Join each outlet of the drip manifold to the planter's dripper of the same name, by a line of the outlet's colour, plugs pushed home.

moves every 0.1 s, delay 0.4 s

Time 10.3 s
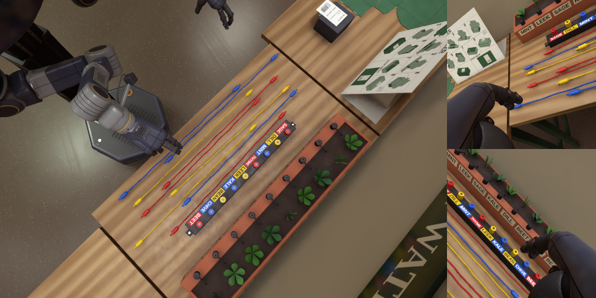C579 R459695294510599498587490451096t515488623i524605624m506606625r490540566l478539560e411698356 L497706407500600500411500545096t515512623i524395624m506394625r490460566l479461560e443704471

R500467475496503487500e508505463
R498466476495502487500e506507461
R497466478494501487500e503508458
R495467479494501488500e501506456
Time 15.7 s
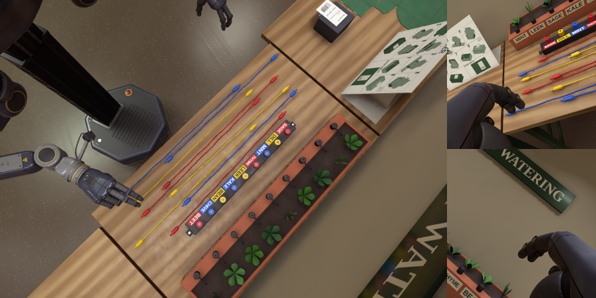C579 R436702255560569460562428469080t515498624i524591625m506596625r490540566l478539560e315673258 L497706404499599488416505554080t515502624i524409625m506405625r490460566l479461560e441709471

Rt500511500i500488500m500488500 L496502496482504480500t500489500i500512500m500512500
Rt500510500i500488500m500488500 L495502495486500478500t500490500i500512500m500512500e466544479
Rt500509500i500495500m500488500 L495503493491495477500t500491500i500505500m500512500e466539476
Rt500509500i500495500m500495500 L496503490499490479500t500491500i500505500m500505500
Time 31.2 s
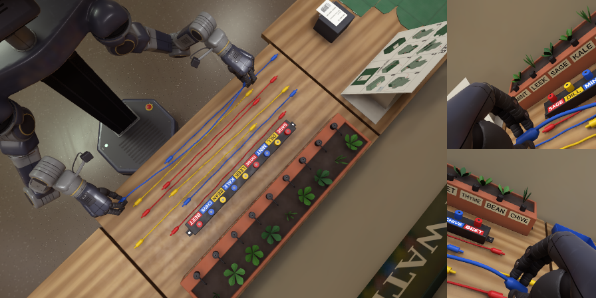C579 R420728250542591501556475421009t514535624i523559625m506558625r490543556l478542551e339752260 L528720353542588477429547552009t515466624i524441625m506442625r490457556l478459551e461753408

R512482486506504490500 L514485476489498496500
R507489491504503494500 L508491485493499498500
R502495497 L502496494
R499498500500500499500 L500499500499500500500
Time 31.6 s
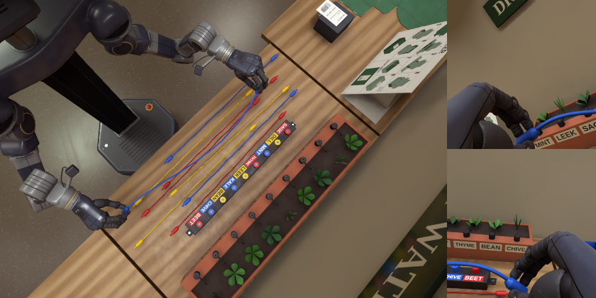C579 R429713242565576508543473414009t514535624i523559625m506558625r490543556l478542551e345748256 L536704338555572457434569531009t515466624i524441625m506442625r490457556l478459551e467752399

hold
Lt503482494i498510497l500499500
hold
hold
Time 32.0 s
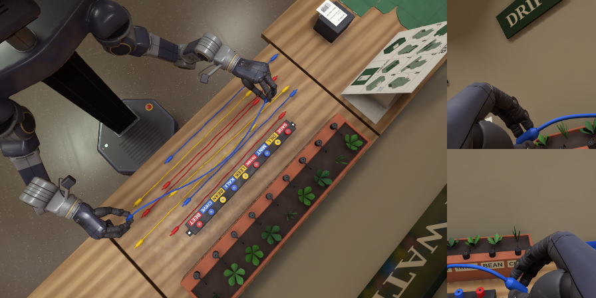C579 R432708238570570510538475411009t514535624i523559625m506558625r490543556l478542551e346748255 L540701332557566452436573524009t515466624i524441625m506442625r490457556l478459551e468752396

R499501500
hold
hold
hold
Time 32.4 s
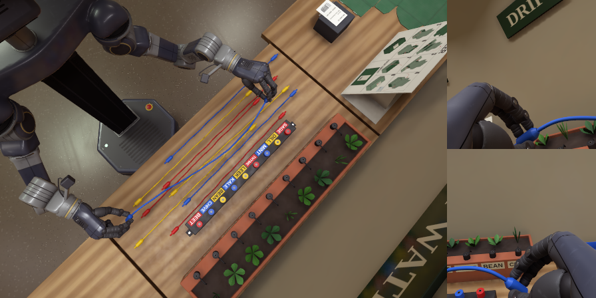C579 R432708238571570510538474411009t514535624i523559625m506558625r490543556l478542551e346748255 L540701332557567452435573524009t515466624i524442625m506442625r490457556l478458551e468752396

hold
B500499500
Rm500490495 B500490500
B500476500
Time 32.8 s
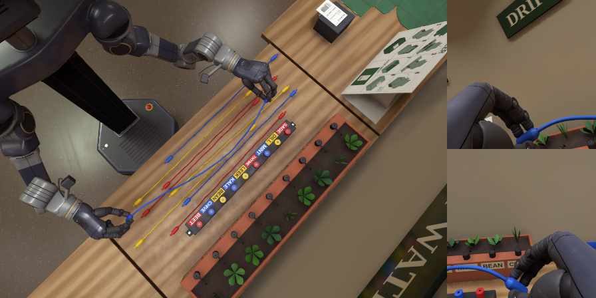C579 R432709238570570510538474411009t514535624i523559625m506558625r490543556l478542551e346748255 L540701332557567452435573524009t515466624i524442625m506442625r490457556l478458551e468752396

B500462500
B500454500
B500455500
L499499501 B500466501
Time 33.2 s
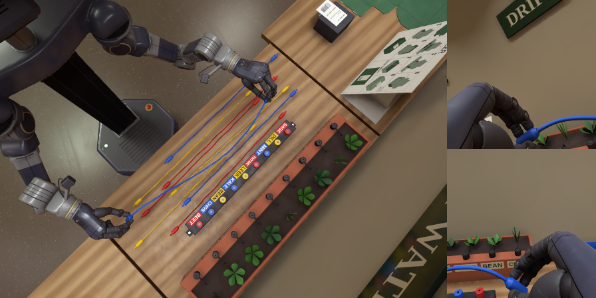C579 R431709237570571510538474411009t514535624i523559625m506558625r490543556l478542551e343748252 L539702331557567451435572523009t515466624i524442625m506442625r490457556l478458551e464752393

B500483501
hold
hold
hold
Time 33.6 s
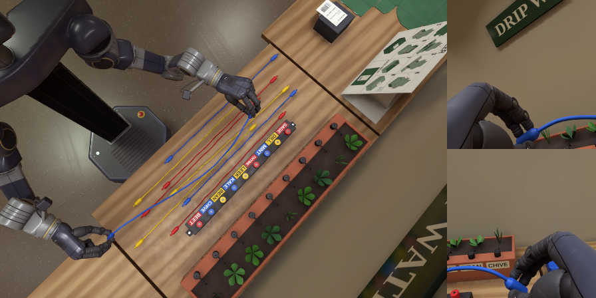C579 R415709221571570510538475411009t514535624i524559625m507558625r490543556l478542551e330748239 L523700315557566452436573524009t515466624i524442625m506442625r490457556l478458551e451752380

hold
hold
hold
hold
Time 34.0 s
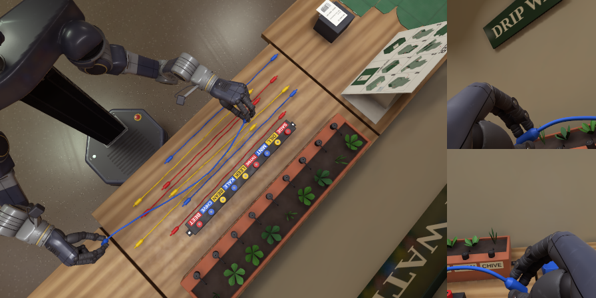C579 R416709222570571510539474411009t514535624i524559625m507558625r490543556l478542551e330748238 L524702316557567452435572523009t515466624i524442625m506442625r490457556l478458551e451752380

hold
hold
hold
hold
